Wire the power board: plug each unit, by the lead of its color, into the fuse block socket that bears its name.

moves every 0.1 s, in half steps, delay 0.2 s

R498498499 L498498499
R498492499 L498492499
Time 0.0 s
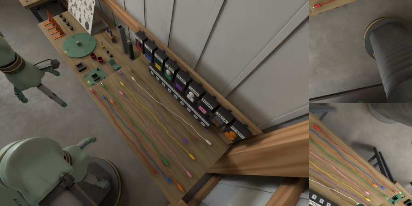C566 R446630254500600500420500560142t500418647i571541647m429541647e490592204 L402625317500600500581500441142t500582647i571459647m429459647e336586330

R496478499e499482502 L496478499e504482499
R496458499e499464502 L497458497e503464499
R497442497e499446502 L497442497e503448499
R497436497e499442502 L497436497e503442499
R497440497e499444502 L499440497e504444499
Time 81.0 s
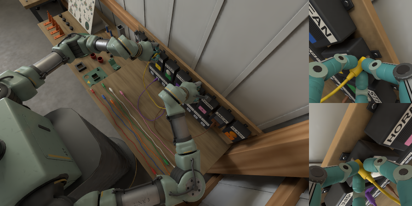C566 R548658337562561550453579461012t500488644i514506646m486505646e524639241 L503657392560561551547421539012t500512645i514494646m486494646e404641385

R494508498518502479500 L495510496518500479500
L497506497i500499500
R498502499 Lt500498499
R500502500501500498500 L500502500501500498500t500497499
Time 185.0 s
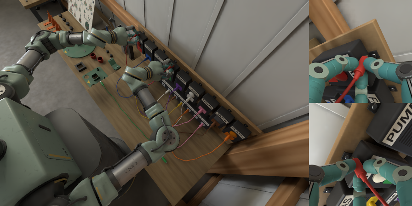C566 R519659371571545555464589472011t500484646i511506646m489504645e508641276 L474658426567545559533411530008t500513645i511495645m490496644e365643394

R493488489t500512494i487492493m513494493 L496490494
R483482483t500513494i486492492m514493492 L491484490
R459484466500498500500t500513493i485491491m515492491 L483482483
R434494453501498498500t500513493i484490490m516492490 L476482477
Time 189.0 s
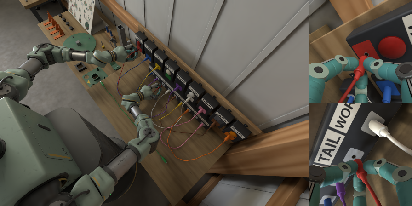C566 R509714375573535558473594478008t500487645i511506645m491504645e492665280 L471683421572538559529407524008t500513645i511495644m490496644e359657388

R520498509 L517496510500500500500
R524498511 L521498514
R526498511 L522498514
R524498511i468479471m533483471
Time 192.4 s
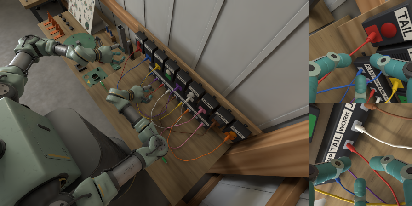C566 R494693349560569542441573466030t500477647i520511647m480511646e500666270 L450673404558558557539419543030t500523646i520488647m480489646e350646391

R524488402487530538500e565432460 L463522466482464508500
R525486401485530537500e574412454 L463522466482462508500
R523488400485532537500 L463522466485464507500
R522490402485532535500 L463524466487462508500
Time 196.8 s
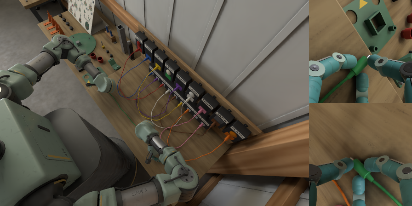C566 R514722266542577451450564559019t500481647i515505644m485505644e523645241 L414721385461577551453436561019t500520647i515495645m484494644e385646391

Rt500502499i500505501m499504501 L496504499t500499500i500496501m499496502
Rt500505498i497503500m503502500 Lt500496498i496498499m503498500
hold
Rt500504498
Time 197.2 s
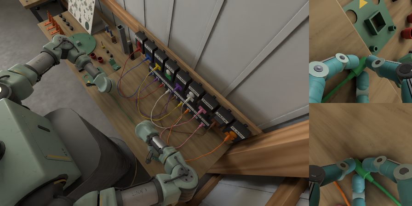C566 R514722266542577451450564558014t500484647i514504645m487504645e523645241 L414721385461577551453436561013t500516647i513496645m487496645e385646391

L496504499
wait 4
R499494496 L497494497
R496476499e502490501 L499476496
R496462501e505476504 L500460494
R492450504 L503450492
R493458502i497500499 L501456492
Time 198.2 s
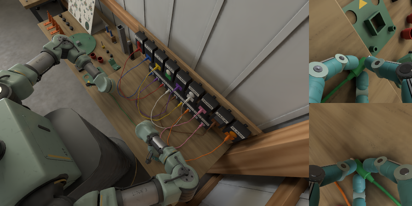C566 R514720266541577451450564558013t500487645i514506646m487506646e523643241 L414720385461577551454436561012t500513645i513495646m486494646e385644391

R496472501 L500472494
hold
hold
hold
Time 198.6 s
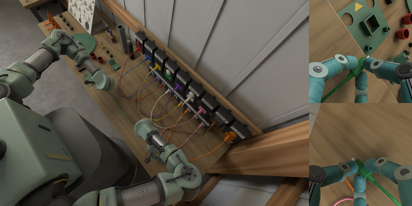C566 R513714266541577451450564559012t500487645i514507646m487506646e524639242 L414714384461577551453436561012t500513645i513495646m486494646e386639392

hold
hold
hold
L497498497
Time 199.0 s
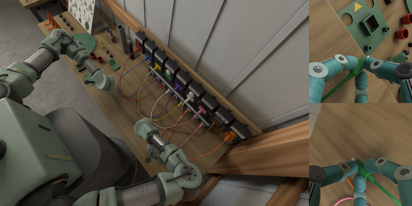C566 R513714266541577451450564558012t500487645i514507646m487506646e524638242 L415714384461577551453436561012t500513645i513495646m486494646e387639392

hold
hold
L498498499
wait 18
R510474512500488500500 L525474496500512500500
R527448527501474498500t500502500i496499498m504499498 L553450495502524501500t500498499i495501498m504501498
R542422543501462498500t500502499i495498497 L580424495503538499500m505501498
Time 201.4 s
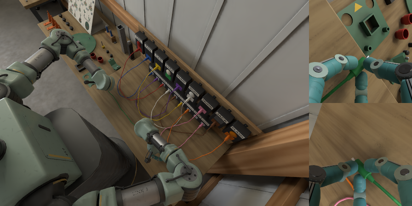C566 R514714267542577451450564558012t500487645i514507646m487506646e524638242 L415713384461577551454436562012t500513645i513495646m486493646e387639392

R550410550501456498500 L596412494503544499500
R553404553501452498500m505499498 L602404494500546500500e552438491
R553402553499450497500e509450480 L605402493502548501500
R553402555499450497500e509458476 L603404492502548501500
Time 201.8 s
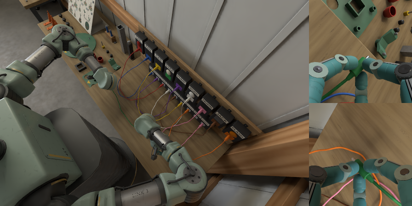C566 R522700275553577463438564545011t500489644i513506645m487506646e526629242 L430700384475576559470435570011t500511645i512495646m486494646e395630391

R553404555499450497500i496500499e506468470 L603406492503548499500e538458488
R551408552501450498500e506474466 L603410490503548499500e532460488
R551410552501450498500 L607410487503548499500
R550416552501450498500 L607416481501548498500
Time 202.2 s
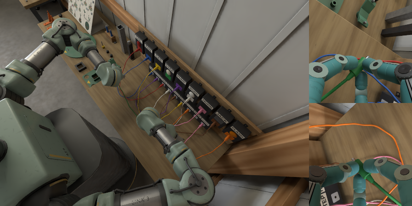C566 R531684285562576480428565525011t500489644i513506645m487506646e527622237 L449685383492576565490435575011t500511645i512495646m486494646e402621389

R548422551499450497500i495499498 L607420479500548500500
R546424550499450497500 L608424477500550500500
R545428548499450497500 L609428473503550499500
R543430547501450498500 L609432469503550499500
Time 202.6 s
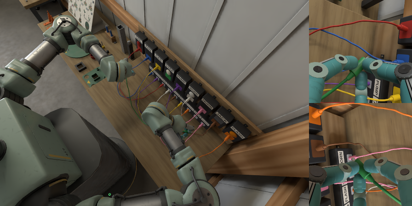C566 R540671295565576498424565503011t500489644i513506645m487506646e528622231 L468671380510576564511435575011t500511645i512495646m486494646e408618386

R543434547501448496500e498522482 L610432467503550499500e544540473
R540436548501448496500e498534482 L610434465503550499500e549546469
R542436549501448496500e498532489 L610434467503550499500
R541440546501450498500 L607438468501550498500
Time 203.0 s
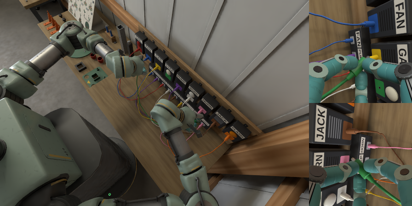C566 R546662302564575514426566484011t500489644i513506645m487506646e528625227 L485662376526575560530434569011t500511645i512495646m486494646e413621383

R543442547499452497500 L604442471501548498500
R543456545499458497500 L592458486503542499500
R543476545499464496500 L577478504503536499500
R545498541501470498500 L562498522503528499500
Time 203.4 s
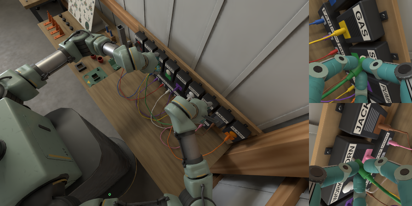C566 R555652312557575533435566462011t500489644i513506645m487506646e528628226 L506651370543575550549434557011t500511645i512495646m486494646e423627376

R542512538501476498500 L549514530501524498500
R530520528501484498500 L531520526501516498500
R515520516501490498500 L515522516
R504522506 L504522508501504498500
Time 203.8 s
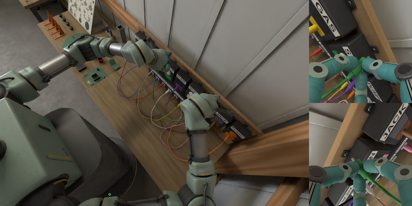C566 R562653319552575542442566453011t500489644i513506645m487506646e527632228 L516652374550575543557434549011t500511645i512495646m486494646e425631374

R497522501 L497522501
R496516499
L494508498
hold
